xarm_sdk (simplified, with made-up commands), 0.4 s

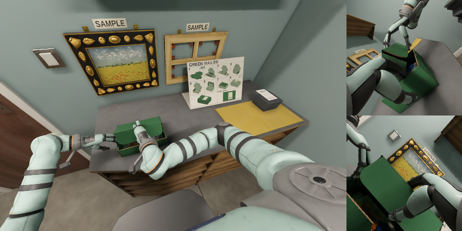R 424 19 129, 63 8 -78, 76 15 63, 62, tips 12 4 106, 17 77 106, 3 79 105. L 437 154 71, 7 -45 -89, -11 88 -46, 44, tips 13 -11 105, 18 -67 105, 3 -68 105. Base. Head -18 44. Camera 102 -27 567, 64 -22 -74, -31 -95 2
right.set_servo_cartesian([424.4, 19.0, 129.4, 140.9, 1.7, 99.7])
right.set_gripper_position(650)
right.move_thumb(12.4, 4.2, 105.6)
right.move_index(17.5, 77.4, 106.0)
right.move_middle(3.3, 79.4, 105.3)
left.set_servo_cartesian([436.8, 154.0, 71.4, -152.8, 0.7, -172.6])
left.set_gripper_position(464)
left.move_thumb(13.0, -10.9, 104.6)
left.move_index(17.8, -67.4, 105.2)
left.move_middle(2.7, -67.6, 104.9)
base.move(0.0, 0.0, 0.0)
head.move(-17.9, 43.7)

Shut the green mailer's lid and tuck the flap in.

right.set_servo_cartesian([428.8, 20.5, 126.7, 139.3, 1.7, 99.6])
right.set_gripper_position(583)
right.move_thumb(12.9, 7.1, 105.6)
right.move_index(17.5, 74.4, 106.0)
right.move_middle(3.3, 76.6, 105.2)
left.set_servo_cartesian([437.1, 156.4, 55.9, -155.3, -0.4, -172.5])
left.set_gripper_position(311)
left.move_thumb(12.8, -11.4, 104.6)
left.move_index(17.9, -67.4, 105.3)
left.move_middle(4.4, -43.5, 100.8)
base.move(0.1, 0.1, 0.0)
